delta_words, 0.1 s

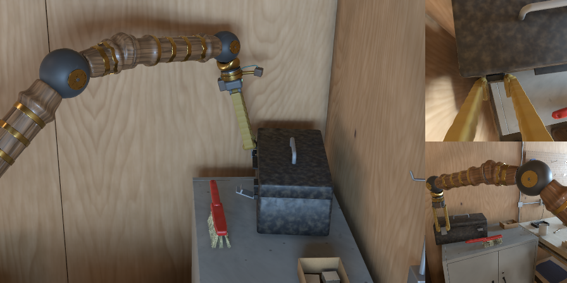R 133 940 2069, 27 96 -1, -5 1 -100, 35. Camera 1089, 1 42 91, 100 -2 0

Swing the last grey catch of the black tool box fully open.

R left 9 down 9 away 1 tipaway 0 close 35
